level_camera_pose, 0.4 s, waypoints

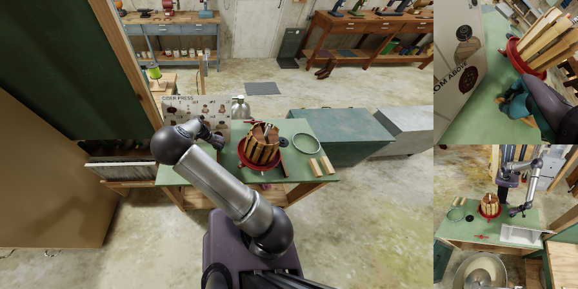R 7 720 503, 0 100 0, 100 0 0, 0, tips 15 35 124, 16 55 125, 7 44 68, -10 40 60, -21 40 55. Base. Camera 772, 0 81 59, 100 0 0
R502680376500600500600500500000t500500500i500500500m500500500r500500500l500500500 B500500500

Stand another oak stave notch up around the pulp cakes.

R502657362500600500600500500000t501509498i501492497m500500495r500501497l500501497
